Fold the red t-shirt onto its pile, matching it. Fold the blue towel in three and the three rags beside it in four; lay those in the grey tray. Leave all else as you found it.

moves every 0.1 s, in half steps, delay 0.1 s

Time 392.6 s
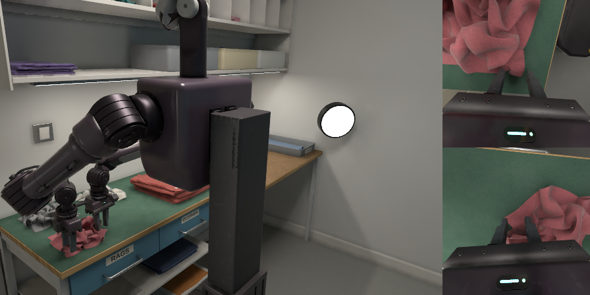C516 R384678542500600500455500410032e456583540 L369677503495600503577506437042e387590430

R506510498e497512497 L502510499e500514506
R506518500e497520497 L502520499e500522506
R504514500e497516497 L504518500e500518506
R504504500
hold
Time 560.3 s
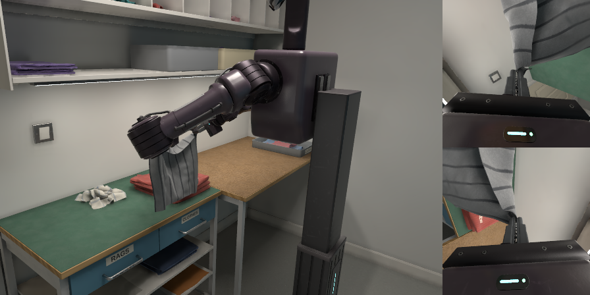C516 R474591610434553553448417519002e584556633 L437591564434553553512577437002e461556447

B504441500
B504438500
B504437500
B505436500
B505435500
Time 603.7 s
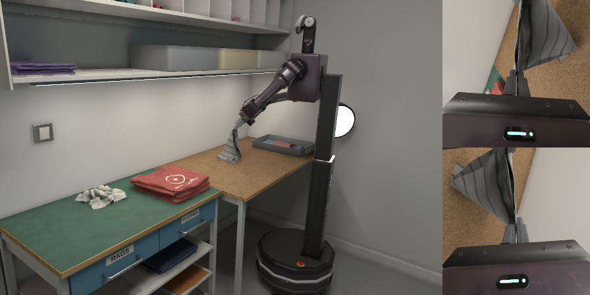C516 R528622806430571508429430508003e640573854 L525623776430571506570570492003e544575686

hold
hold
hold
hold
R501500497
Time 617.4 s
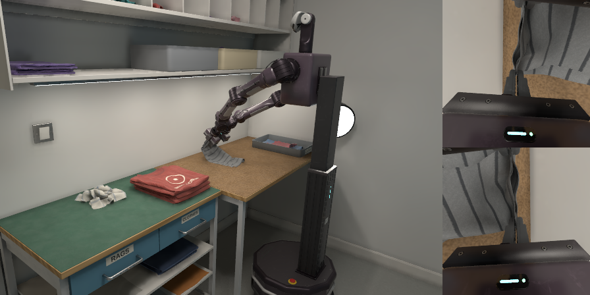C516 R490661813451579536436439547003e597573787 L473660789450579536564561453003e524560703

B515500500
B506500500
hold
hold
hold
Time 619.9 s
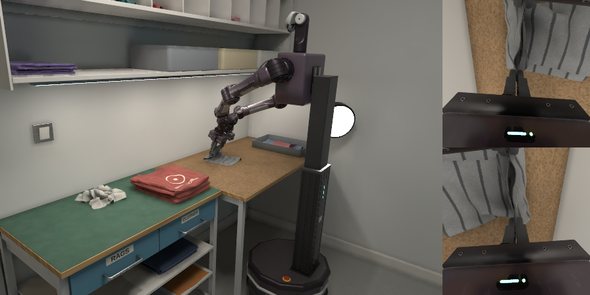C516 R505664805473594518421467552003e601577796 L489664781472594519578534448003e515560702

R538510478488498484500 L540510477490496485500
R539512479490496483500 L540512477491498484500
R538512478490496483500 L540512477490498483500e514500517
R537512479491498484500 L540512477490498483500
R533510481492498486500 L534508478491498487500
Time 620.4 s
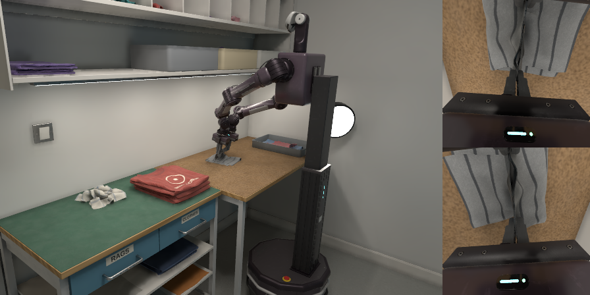C516 R515668799487599508416484552003e600578794 L500668775487599509584516447003e517561704

R529508482492498489500 L530508481492498489500
R522504487494500492500 L522504487494498492500
R516502491497500492500 L516502491495500493500
L510500493
hold
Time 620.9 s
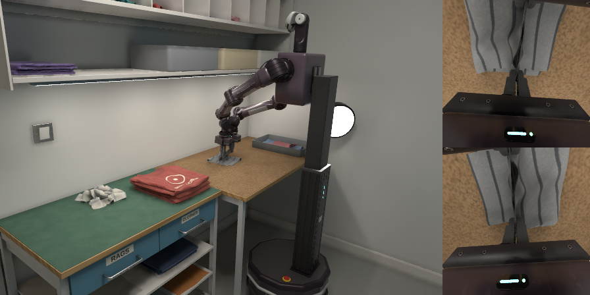C516 R522670796497600502415496552003e599578792 L506670771497600502585504448003e520563707

hold
hold
hold
R504498499 L502498499e510510500
Le511522492
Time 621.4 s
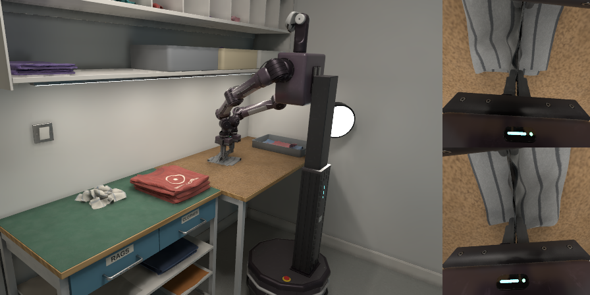C516 R522670795497600502415497552003e598578792 L507670771497600502585504448003e520563706

Le513526488
Le516532484
Le523544477
Le530556469
Le537568462
Le546578457
Le553592447
Le555582453
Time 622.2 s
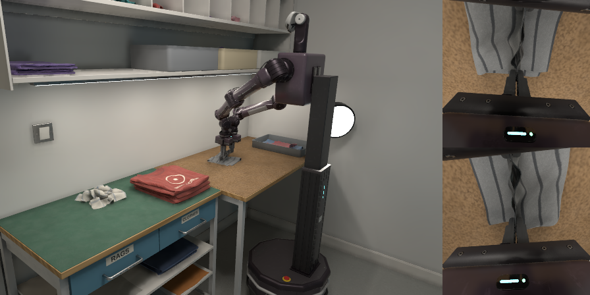C516 R522670796497600502415497552003e599578792 L508670774497600504585505447003e522567704

L493502476e544558466
Le533536481
R502498499 Le527524490
Le529522492
Le530520493
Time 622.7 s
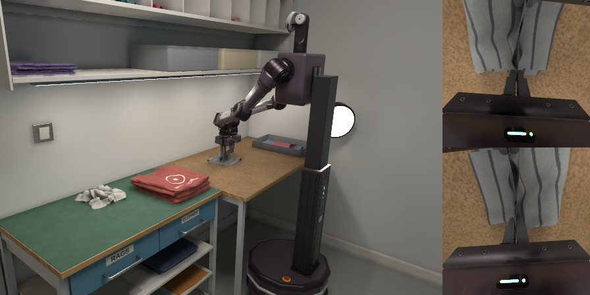C516 R522670795497600502415497552003e598578792 L507670771497600501585503448003e532582696

L502498499e530518493
Le529516496
Le528514497
Le527512500
Le528508502
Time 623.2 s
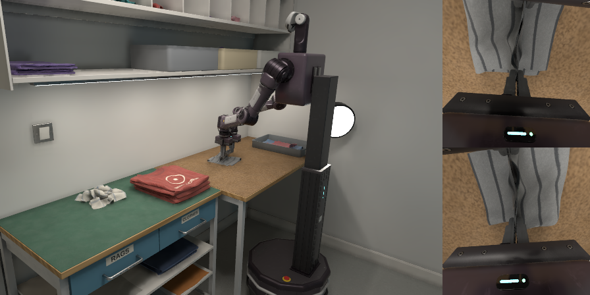C516 R522670796497600502415497552003e598578792 L507671771497600501585503448003e541588693

Le525506504
R503500498499500498500 L502500496500500500500
R507502495498500497500 L507502495499498496500
R507504493497498495500 L507504493498498494500
R510506493494498492500 L510506493494500492500
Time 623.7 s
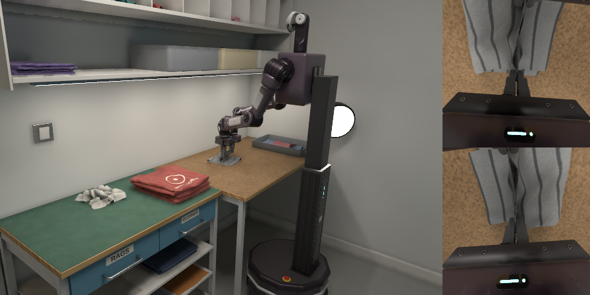C516 R522671795499600501415498552003e598578792 L507671771498600501586502448003e547590693

R510508493495500489500 L510508490493500490500
R513508491493500487500 L513508491493498487500
R513508491493498487500 L515510490493498487500
R515510490493498487500 L515510490492498489500
R508510497493500490500 L513514491492500489500
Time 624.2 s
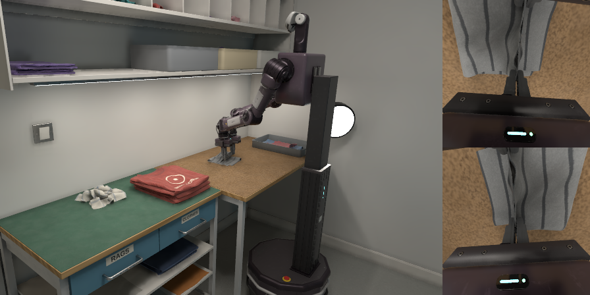C516 R525674794509600495414510551003e589574788 L510674769508600495586490449003e546588697

R509516499493500490500 L511518492493500487500
R513518491496498491500 L510518493495500489500
R518518484497498490500 L508516494496500491500
R517512493497500492500 L507510495497500495500
R515506494497502495500 L507504495498500497500
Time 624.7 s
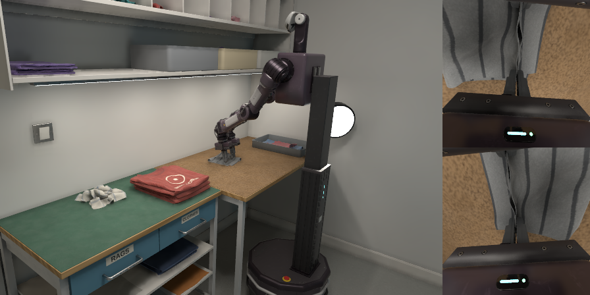C516 R526679792518598490415521549003e579567781 L512679767519598489584478451003e542581705

R509500499 L507502495
R506498498499500498500
R506496498
hold
hold
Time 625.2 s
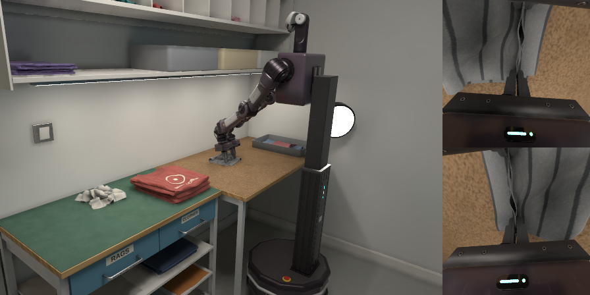C516 R527681792521597487416525549003e581569780 L513680767520597488584476451003e541579708

hold
hold
hold
R509494496500500500510e508508501 L504494495499500498510
R511492495500500500512e514514502 L507494493500500500512
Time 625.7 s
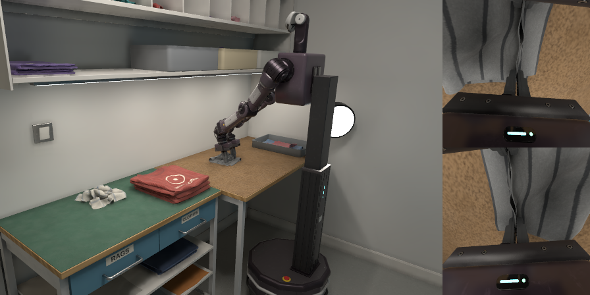C516 R527681792521597487416524549003e581569780 L513681767520597488584476451003e541579708

R513494493e517516503 L510494493
R511494492501500502516e517518503 L511494492500500500515
R513492493e518518502 L510492493
R514492492500500500509e517516500 L510494493500500500509
R514494492e514514500 L510496493
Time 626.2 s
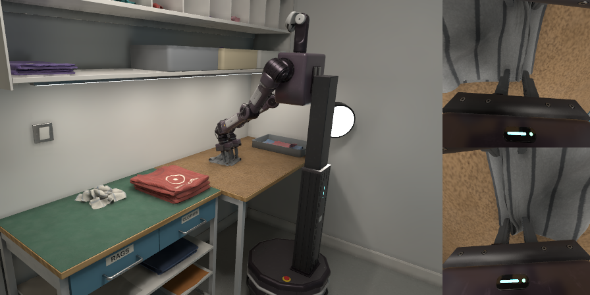C516 R529680791521597488416524549029e586574781 L514680766520597488584476451030e543582705

R513494493500500500509 L511496492500500500509
R513492493 L511494492
R513494493500500500509 L511494492500500500509
R513494493 L510496490
R511496492500500500504 L510496493500500500504
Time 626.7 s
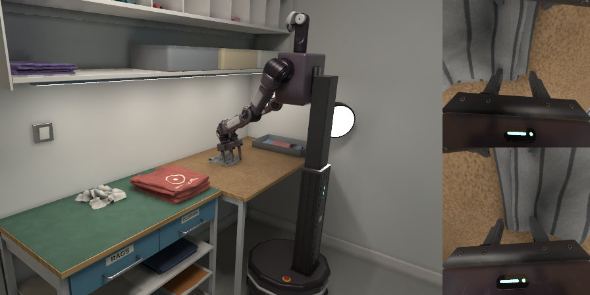C516 R531679790521597488416524549050e592579781 L517679765520597488584476451050e545585702

R510496493 L508496494
R507494495 L507496495
R508492497 L505492494
R508488497 L505488497
R505482497 L505482497
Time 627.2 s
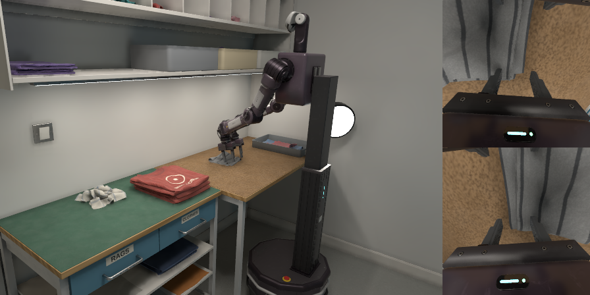C516 R533678789521597488416524549054e595581781 L518678763520597488584476451054e547587700

R502478496 L503478498
R500472500 L499474498
R497468502 L494468502
R492466503 L492466506
R491468504 L492470506e488490511
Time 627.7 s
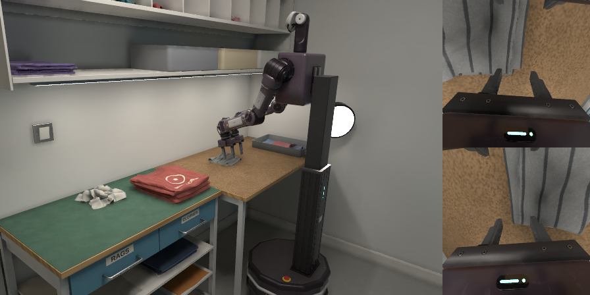C516 R532671789521597488416524549054e596583780 L518671764520597488584476451054e549588698

R495480503 L496480501e485490510
Le490494507
hold
hold
R503496498
L502498499
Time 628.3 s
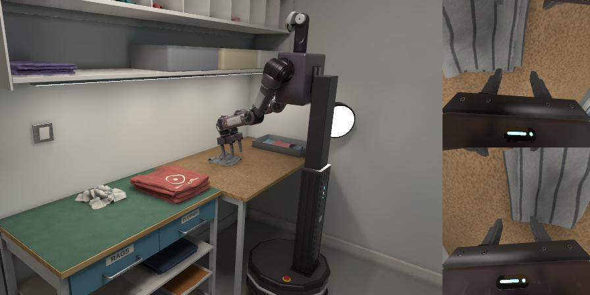C516 R531668790521597488416524549054e595582780 L516668765520597488584476451054e549588699

L500500500
L501500502
hold
hold
hold
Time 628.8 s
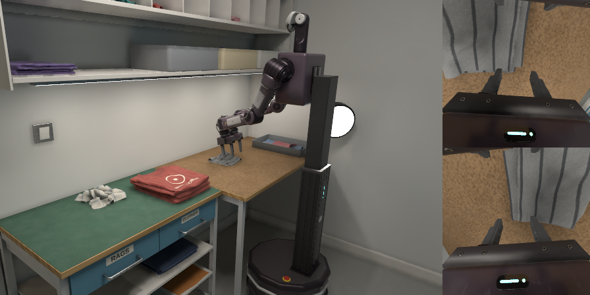C516 R531668790521597488416524549054e595582780 L516668765520597488584476451054e548587699

hold
hold
Re492502503 Le496504505
hold
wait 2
R502498496
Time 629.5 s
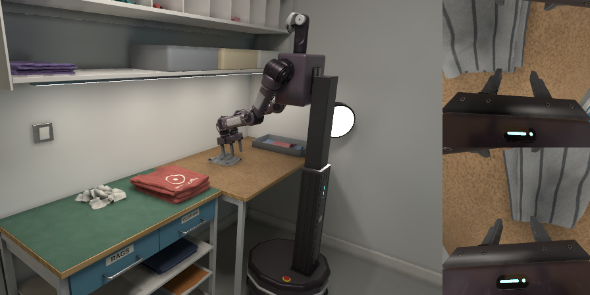C516 R531668790521597488416524549054e595583780 L516668765520597488584476451054e548588699

hold
L500498497
R497490502501502502500 L494490502501502502500
R490480507502504503497 L486480505502502503497
R481470511503504505500 L478470511503504505500
R475462513505504507500 L472462515505506507500
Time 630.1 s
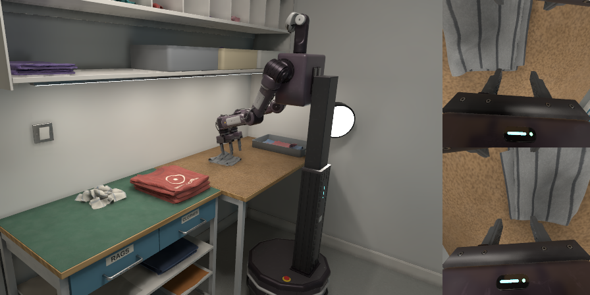C516 R529666791519598489417522551054e595583780 L514666766519598489584478450054e548588699

R470454517506506508500 L465454520506506508500
R467450519505508511496 L461450521507506510495
R465448520507508510500 L459448522507508510500
R465448520507508510500 L459450522507508510500
R468454518506506508500 L464454518507506510500
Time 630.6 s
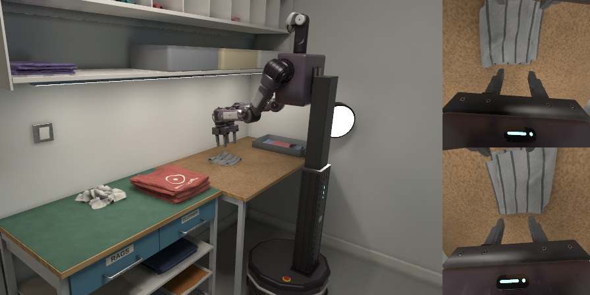C516 R520653797510599494419512557047e593581781 L504653772510599493581488443046e544586702

R473460514505506507497 L470460514506506508500
R483470510503504505500 L480472510503504505500
R491480504503502505500 L486480508502502503497
R497488502 L495488503
hold
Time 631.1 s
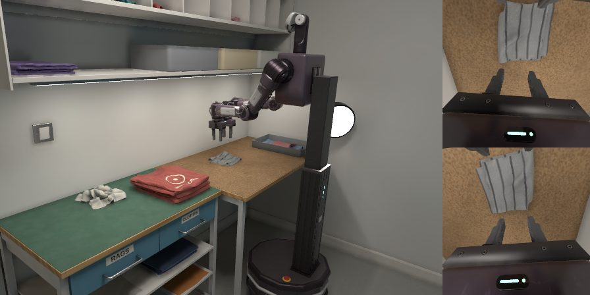C516 R514645800504600497421505561044e591579781 L497645776505600497580495440046e541583704

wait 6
L502498496
hold
hold
L503498498
hold
L503500498
R502504496e495504503 L503506498e495504503
R502518496e495516503 L500518497e495518503
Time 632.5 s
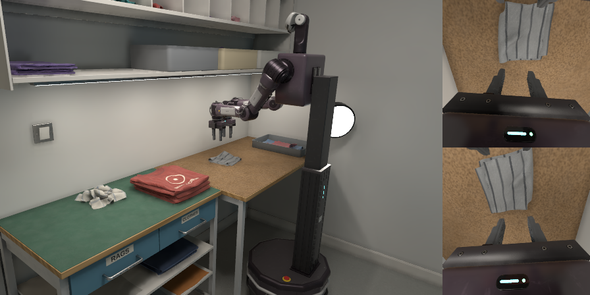C516 R514645800504600497421505561044e591579781 L497645776505600497580495440043e541583704

R503534498e496530505 L502532499e494530502
R502544499e497534507 L502544499e492534503
R502548499e497534507 L502548499e491534501
R502540499e497534507 L500542497e491534501
R503536498e496534505 L503538498e492534503
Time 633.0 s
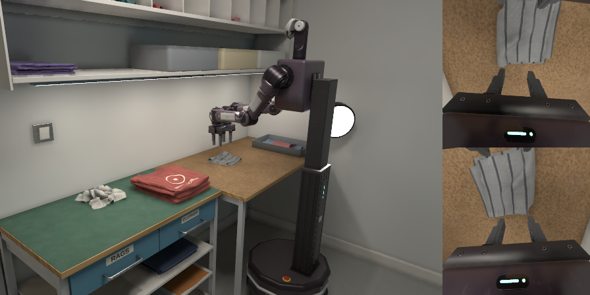C516 R514655800504600497421505561044e591588781 L497655776505600497580494440043e541592703

R503538498e496534505 L503538498e492534503
R503538498e496534505 L503538498e492534503
R504536499e495534506 L502536499e492536503
R502534499e495536503 L502534499e495536503
R502528499e494536499 L502528499e498536504
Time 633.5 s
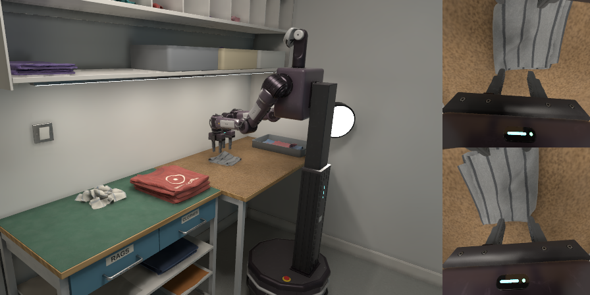C516 R514667800504600497421505561044e591599782 L497667776505600497580495440043e541603703

R503514498e493524500 L503516498e498526504
Le495506503
hold
R502498496
hold
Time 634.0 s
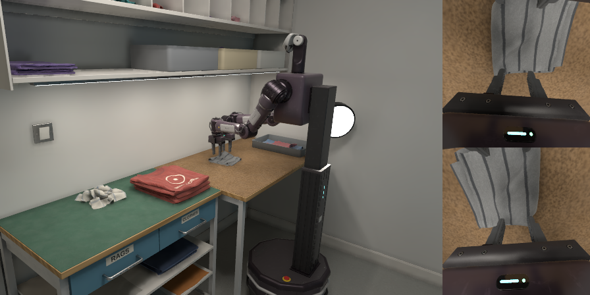C516 R514671800504600497421505561044e591605781 L497671776505600497580495440043e542609704

hold
L499498498
R497500502 L494500502
R487502507 L486502508
R479504512 L476504515501502502500
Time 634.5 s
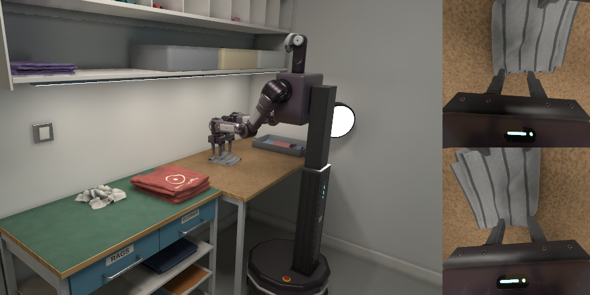C516 R513671800504600497421505561044e590604782 L496671777505600497580495440043e541608704

R474506516 L470506519
R473504517498502501500 L468504518
R476502515 L472502515
R483502510501500502500 L481502511
R490500507 L489500505
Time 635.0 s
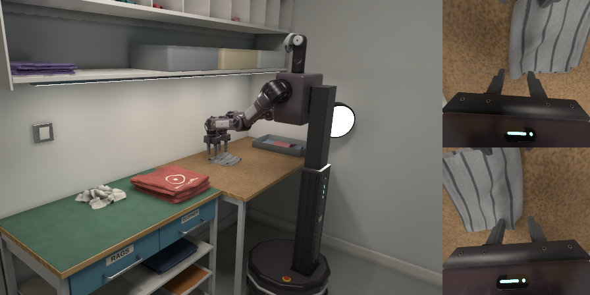C516 R506673805504600496421506561044e584596786 L488673782504600497579495439043e533599710

R498498501 L496498501
hold
hold
hold
L505498497498500501500
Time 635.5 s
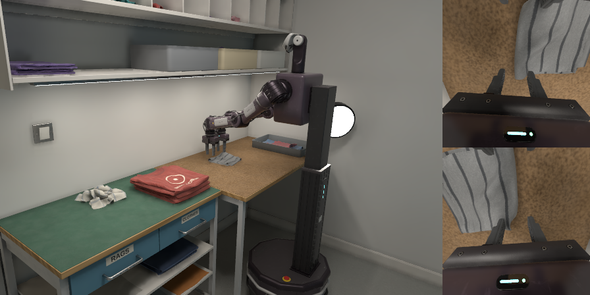C516 R504673806504600497421505561044e582593787 L486673783504600497579495439043e531595712

hold
hold
R507496495
hold
R505498497
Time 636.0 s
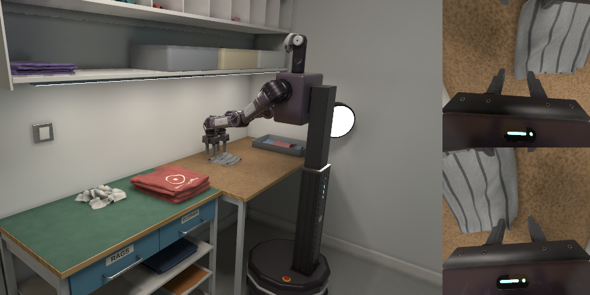C516 R504673806504600497421505561044e582593787 L486673783504600497579495439043e531595712

hold
hold
R505500497 L504500495
R505506497 L504504495
R507512495 L505510494
R505514497 L507514495
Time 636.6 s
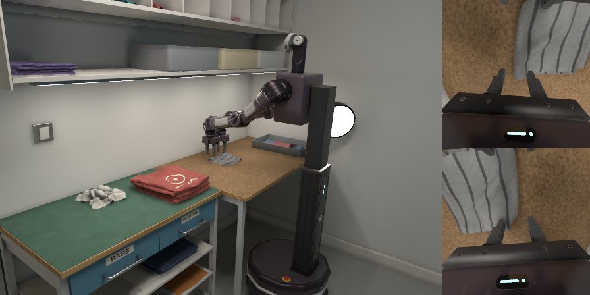C516 R504674806504600497421505561044e582593787 L486674783504600497579495439043e531595712

R508516497 L507518495
R507518495 L508518494
R508518497 L508516494
R507512495 L508514494
R507508495 L507508495
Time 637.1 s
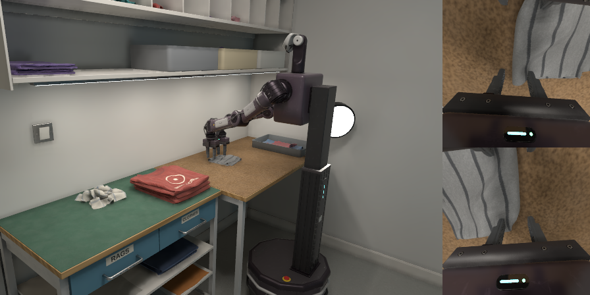C516 R505680806504600497421505561044e581593786 L487680783504600497579495439043e531594713

R507506495 L504504495
hold
R504500499 L505498497
hold
hold
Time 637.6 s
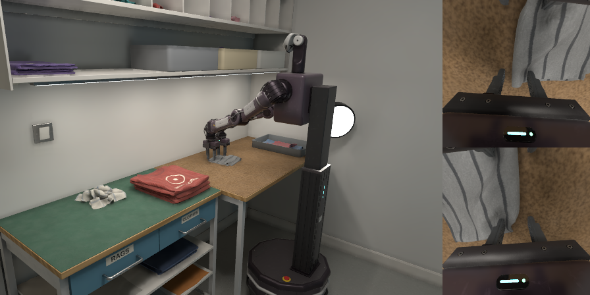C516 R505681805504600497421505561044e581593786 L487682783504600497579495439043e530593714

hold
R506498498
L505494494
L506494491
hold
hold
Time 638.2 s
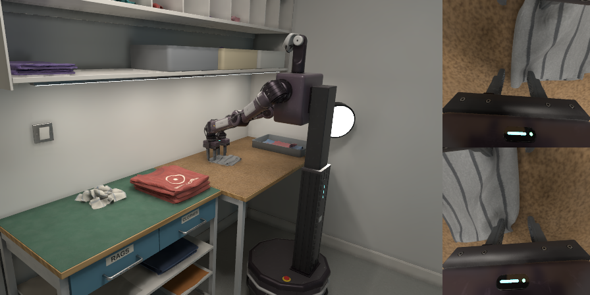C516 R505681805504600497421505561044e581593786 L487681782504600497579495439043e531594713

hold
R506500498 L505500497
R505506497 L504506499
R505510497 L503510498
R504508499 L503508498
R506508498 L504508495
